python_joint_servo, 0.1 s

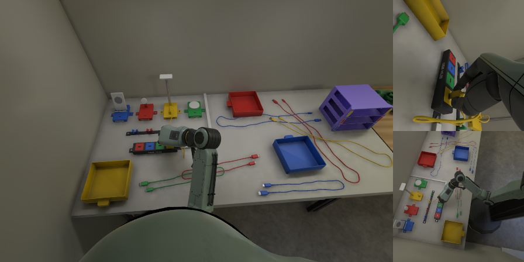R joints 25 7 119 47 -92 -80, 582 -49 55, 51 -3 -86, 41 89 21, 1, tips 17 43 148, 23 72 150, 8 54 76, -13 52 67. Torso joints 547. Base. Head -17 51. Camera 102 -22 720, 60 -18 -78, -29 -96 0
arm.servo_j([0.429, 0.126, 2.085, 0.827, -1.603, -1.389])
arm.gripper.move(0.001)
arm.move_thumb(0.017, 0.043, 0.148)
arm.move_index(0.023, 0.072, 0.150)
arm.move_middle(0.008, 0.054, 0.076)
arm.move_ring(-0.013, 0.052, 0.067)
torso.move(0.547)
base.move(0.000, 0.000, 0.000)
head.move(-0.298, 0.899)

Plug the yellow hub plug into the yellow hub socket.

arm.servo_j([0.444, 0.149, 2.052, 0.865, -1.636, -1.433])
arm.gripper.move(0.000)
arm.move_thumb(0.022, 0.064, 0.140)
arm.move_index(0.025, 0.050, 0.142)
head.move(-0.295, 0.898)
